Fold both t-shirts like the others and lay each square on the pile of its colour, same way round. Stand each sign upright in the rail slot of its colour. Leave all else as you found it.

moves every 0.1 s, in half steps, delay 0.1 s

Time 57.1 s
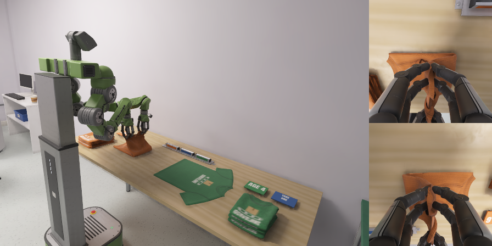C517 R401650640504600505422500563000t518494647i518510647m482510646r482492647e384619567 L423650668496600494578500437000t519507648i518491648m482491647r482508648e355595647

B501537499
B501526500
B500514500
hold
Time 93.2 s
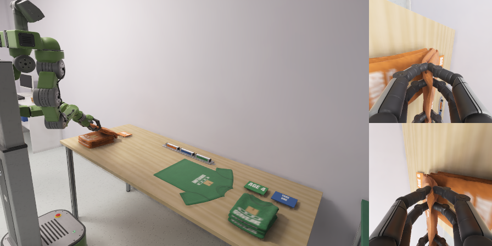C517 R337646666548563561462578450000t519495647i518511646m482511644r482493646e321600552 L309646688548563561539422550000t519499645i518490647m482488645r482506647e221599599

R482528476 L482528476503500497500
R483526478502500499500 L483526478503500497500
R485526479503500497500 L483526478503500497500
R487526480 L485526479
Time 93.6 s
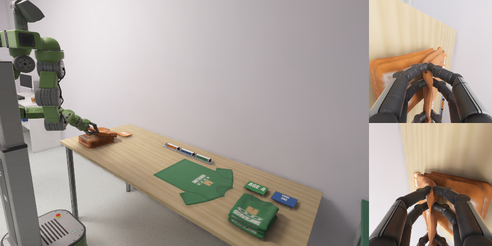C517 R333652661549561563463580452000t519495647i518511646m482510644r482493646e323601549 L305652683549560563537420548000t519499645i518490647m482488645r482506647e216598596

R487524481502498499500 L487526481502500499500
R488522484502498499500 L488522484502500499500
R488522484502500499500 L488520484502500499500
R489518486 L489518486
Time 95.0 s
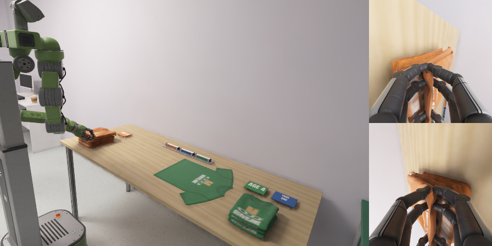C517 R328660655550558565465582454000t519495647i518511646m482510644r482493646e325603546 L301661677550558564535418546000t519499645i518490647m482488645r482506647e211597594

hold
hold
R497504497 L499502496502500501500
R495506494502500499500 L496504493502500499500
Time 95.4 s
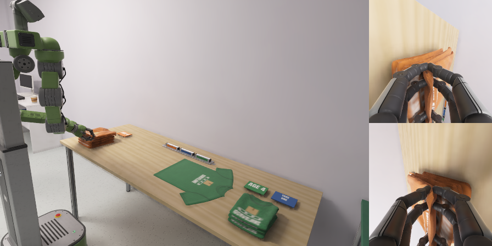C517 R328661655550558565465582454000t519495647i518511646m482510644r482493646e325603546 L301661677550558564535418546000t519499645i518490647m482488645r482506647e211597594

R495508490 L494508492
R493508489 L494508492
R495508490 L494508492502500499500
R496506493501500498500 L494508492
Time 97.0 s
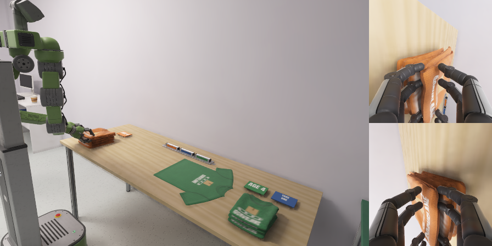C517 R326662653551555566466583457035t519472646i518523645m482523645r482472646e326603546 L299662674551556565534417544030t519524647i518478646m482478645r482528646e208597594

Ri500511501m500516501r500499500 L498504499502498499500i500488501m500483502r500501500
R502504499i500510501m500514501r500501500 Li500489501m500484502r500499500
R502504499m500513502 L498504499t500501500m500485502
R499504496501500498500m500512502 L495504496i500492500
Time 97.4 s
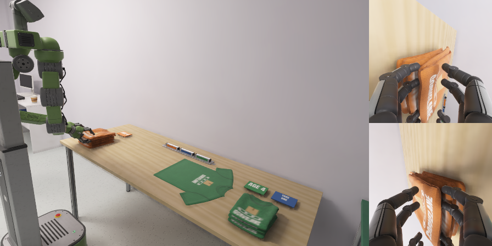C517 R326661652551555566466584457046t519469647i518531646m482531645r482469646e326603545 L299661674551554566533416543044t519530647i518470646m482470646r482531646e207597594

R497502491i500506501 L492504493i500493500
R491502483i500504501m500509502 L486504485
R486502477i500502501 L482504478i500495501
R481500473i500497500m500506501 L479502473i500498501m500491501
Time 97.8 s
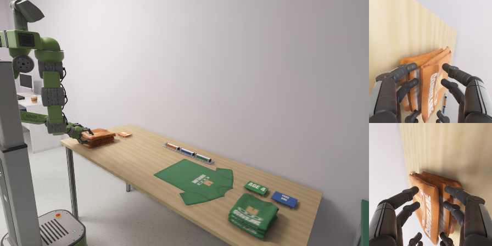C517 R324661650551554566467584457051t519469647i518536647m482535647r482469646e327603545 L297661672551555566533416543050t519531647i518464646m482465646r482531646e205596594

R479500473i500495499m500503500 L479500473i500504500m500494501
R481498473i500495499m500494499 L479498473i500506500m500507500
R482496476i500496500m500491499 L482496476i500506500m500510499
R483492478497500503500i500498500 L483492478498500501500m500510499
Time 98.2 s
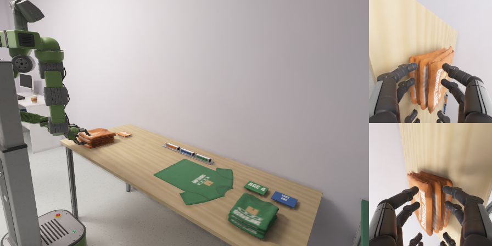C517 R320661644551554566467584457047t519469647i518532646m482537647r482469646e330603543 L292661666551555566533416543048t519531647i518467647m482462647r482531646e197594598

R485488481 L487486481497500503500
R489482482495500503500 L487482481497500503500
R488480484495500503500 L490480485497500503500
R489482486 L489482486497500503500
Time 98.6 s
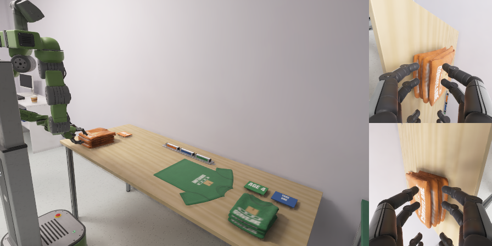C517 R317658640550557565465582455045t519469647i518531646m482531647r482469646e332601542 L289658662550557565535418545045t519531647i518469647m482469647r482531646e191590603

R493484489498500501500 L493484489498500501500
R498492493 L496490493
R499496498
hold
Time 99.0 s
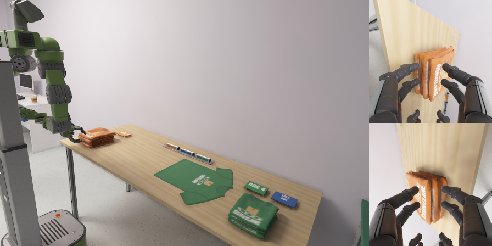C517 R316656638550559564465581453045t519469647i518531646m482531647r482469646e333600542 L288656660550559564536419546045t519531647i518470647m482469646r482531646e188588607

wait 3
R502500501
R501500502 L502500499
hold
hold
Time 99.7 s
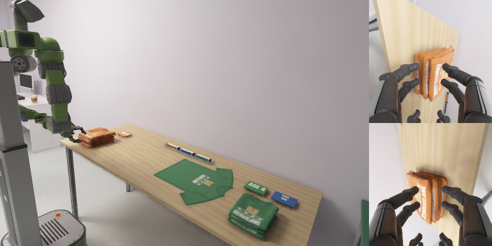C517 R316656638550559564464581453045t519469647i518531646m482531647r482469646e333600542 L288656660550558564536419546045t519531647i518470647m482469646r482531646e188588607

hold
R510488501496500505500t500501500i500498500m500497499r500502500 L503490503494500505500t500498500i500503500m500503500r500498500
R520476502491500508500t500506499i500491499m500490498r500509499 L508478509491500508500t500494499i500510498m500509499r500491499
R529468502489500509500t500502500i500498500m500497500r500502500 L511466512489500509500t500498500i500503500m500503500r500497500
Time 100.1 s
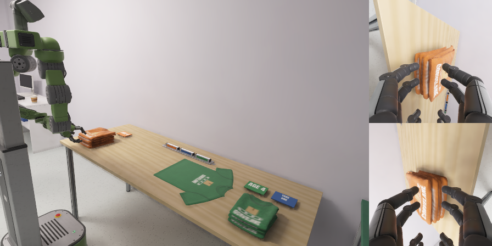C517 R316655639549560563464580453045t519469647i518530646m482531647r482469646e333600541 L288655660549560563537420548044t519530647i518470647m482469647r482531646e188588605

R534464506489500509500m500501500 L514462515489500509500t500501500i500498500m500499500r500501500
R539464509486502511500m500504501 L518462518486500511500r500503501
R545466511484502512500t500499500i500502500 L521464521484502512500t500501500i500497500
R550470515484500512500 L522470525481502513500
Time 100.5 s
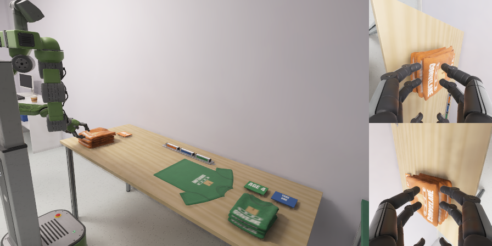C517 R323648640544569557458573446040t519472646i518528646m482528646r482472646e331597536 L291648663544568558542427554041t519529646i518472646m482472646r482528646e196588595

R555476518483500514500 L525478528481500515500
R563486521481502515500 L528486531480500517500
R568492524478502517500 L530494534478502518500
R573496528476500518500 L532498539476502518500
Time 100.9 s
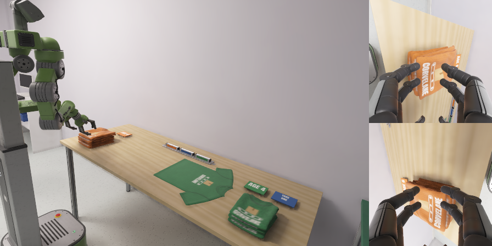C517 R334643643537580548450560437041t519471646i518529646m482529647r482472646e324596537 L296643668537580548549440563042t519529646i518471646m482471646r482529647e210593594

R579498530474500517500 L536498542475500520500
R583498531476500518500 L539498543475500520500
R586498534476500518500 L541498544475500520500
R587498536476500518500 L541498545475500520500
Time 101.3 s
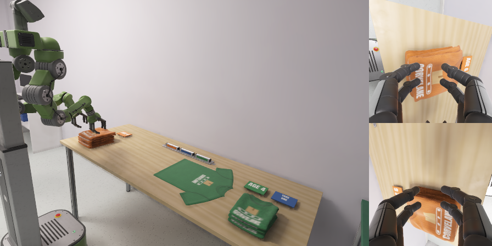C517 R350643649525591532444541428042t519471646i518529646m482529647r482472646e320595554 L303643677526591532556459572042t519529646i518471646m482471646r482529647e230598606

R587498536476500518500 L541498545475500520500
R587498536478500517500 L539500545478498518500
R585500536479500515500 L539500543481498515500
R580500534481500513500 L536500540481500513500
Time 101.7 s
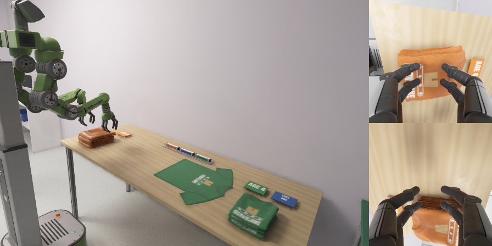C517 R369644656512598516440520423042t519471646i518529646m482529647r482472646e330591577 L311644686512598516560480577042t519529646i518471646m482471646r482529647e249596623

R574500530484500512500 L533500537483500514500
R567498528486500511500 L530500534486500513500
R556498523489500507500 L525500528489500509500
R533498514493500502500 L514498517494500505500
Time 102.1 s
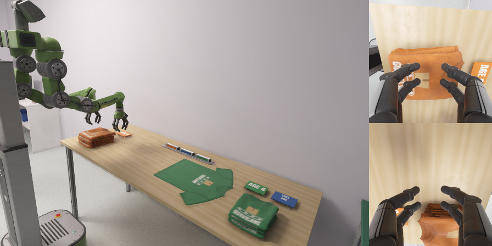C517 R385645663501600503439503421042t519471646i518529646m482529647r482472646e344582595 L318645694502600503561496579042t519529646i518471646m482471646r482529647e263591638

R510498503498500499500 L503498503
R497496497
Le506534508
Le508534509
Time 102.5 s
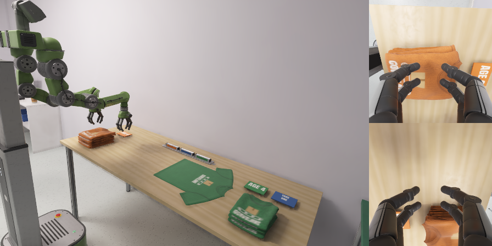C517 R389645665500600500439500421042t519471646i518529646m482529647r482472646e348579600 L320645697500600500561500579042t519529646i518471646m482471646r482529647e266589641

hold
hold
R499500498
hold
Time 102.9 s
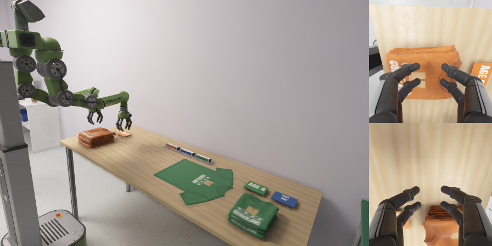C517 R389644665500600500439500421042t519471646i518529646m482529647r482472646e348579600 L320645697500600500561500579042t519529646i518471646m482471646r482529647e266589641

hold
hold
hold
B500499500
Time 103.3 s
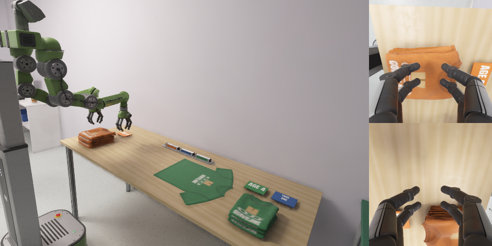C517 R389644665500600500439500421042t519471646i518529646m482529647r482472646e348579600 L320644697500600500561500579042t519529646i518471646m482471646r482529647e266589641

B501496500
B502491500
B504485500
B505480500
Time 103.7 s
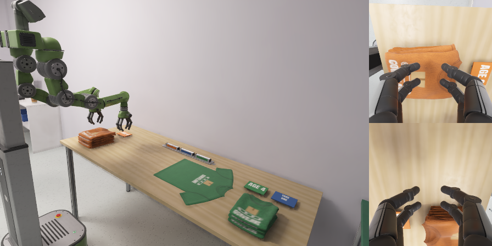C517 R390644665500600500439500421042t519471646i518529646m482529647r482472646e349579599 L321645696500600500561500579042t519529646i518471646m482471646r482529647e268589641

B507476500
R503500497 B508471500
B509467500
B510462500
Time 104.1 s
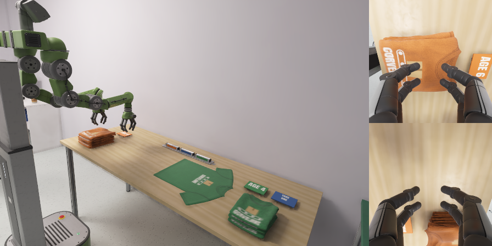C517 R400644660500600500439500421042t519471646i518529646m482529647r482472646e359579595 L331645692500600500561500579042t519529646i518471646m482471646r482529647e278589637

B511458500
B512454500
B513451500
B514448500
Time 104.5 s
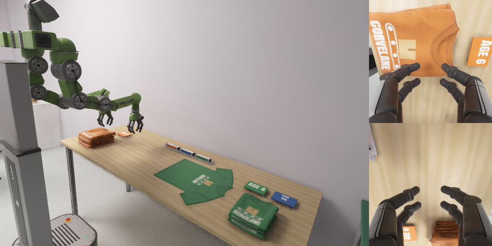C517 R416644654500600500439500421042t519471646i518529646m482529647r482472646e375579588 L348645685500600500561500579042t519529646i518471646m482471646r482529647e294589630

B515444500
B516441500
B517438500
B517436500
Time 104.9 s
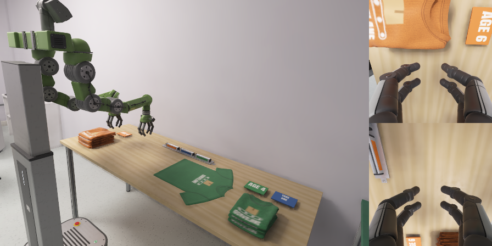C517 R439644644500600500439500421042t519471646i518529646m482529647r482472646e398579579 L370645676500600500561500579042t519529646i518471646m482471646r482529647e316589620

B517435500
B518433500
B519432500
B519431500
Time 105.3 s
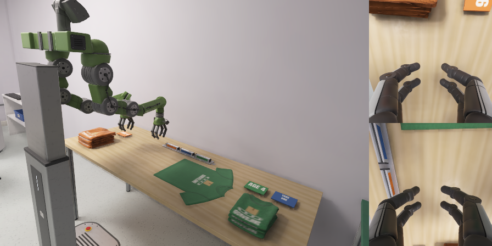C517 R465644633500600500439500421042t519471646i518529646m482529647r482472646e424579568 L397645665500600500561500579042t519529646i518471646m482471646r482529647e343589609

B518430500
B518430500
B519431500
B519431500
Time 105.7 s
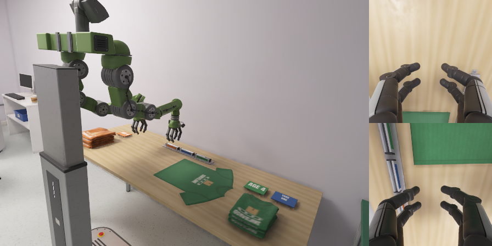C517 R494645621500600500439500421042t519471646i518529646m482529647r482472646e452579556 L425645653500600500561500579042t519529646i518471646m482471646r482529647e371589597

B518432500
B518433500
B518435500
B517437500
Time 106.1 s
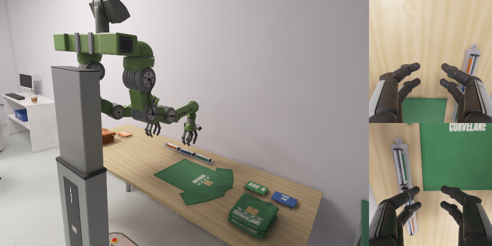C517 R521645610500600500439500421042t519471646i518529646m482529647r482472646e480579544 L453645641500600500561500579042t519529646i518471646m482471646r482529647e398589586

B516440500
B515443500
B514445500
B514448500
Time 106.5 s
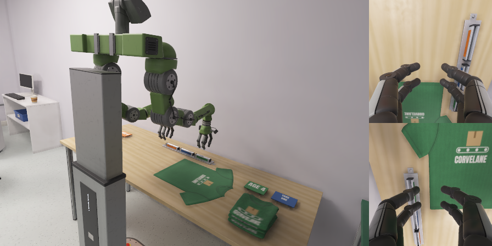C517 R546645599500600500439500421042t519471646i518529646m482529647r482472646e504579534 L478645631500600500561500579042t519529646i518471646m482471646r482529647e423589575

B513452500
B512456500
B511460500
B510465500
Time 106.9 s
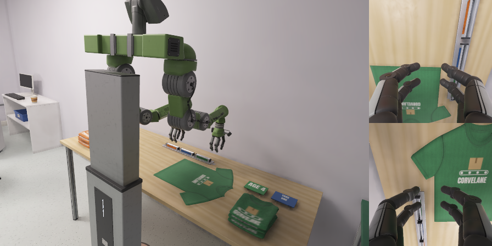C517 R566645591500600500439500421042t519471646i518529646m482529647r482472646e524579525 L497645622500600500561500579042t519529646i518471646m482471646r482529647e443589567

B508469500
B507473500
B506478500
B505483500
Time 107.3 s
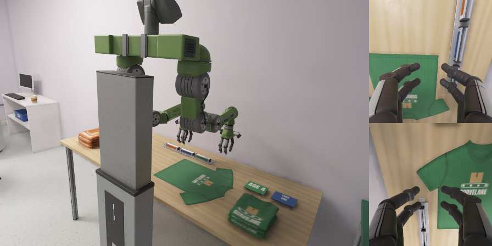C517 R579645585500600500439500421042t519471646i518529646m482529647r482472646e537579520 L510645617500600500561500579042t519529646i518471646m482471646r482529647e456589562

B503488500
B502493500
hold
hold
